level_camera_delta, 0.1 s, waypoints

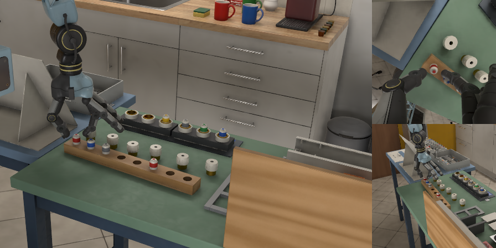R -279 671 1349, 4 100 1, 99 -4 15, 34, tips 0 -30 176, 30 125 157, 0 28 178, -30 124 157. Camera 742, 2 43 90, 100 -5 0

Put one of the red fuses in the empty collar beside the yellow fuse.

R500507500500499500501t500499500m500500500r500499501
